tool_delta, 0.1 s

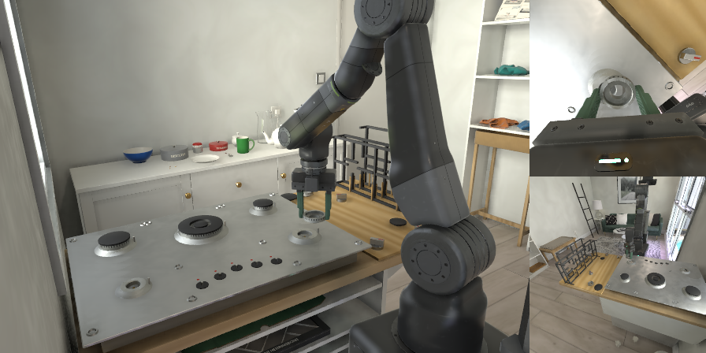R 118 409 962, 1 100 0, 96 -1 -27, 59. Base. Camera 519, -1 30 95, 100 4 0

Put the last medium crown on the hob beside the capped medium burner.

R486478516501499500489 B500500500
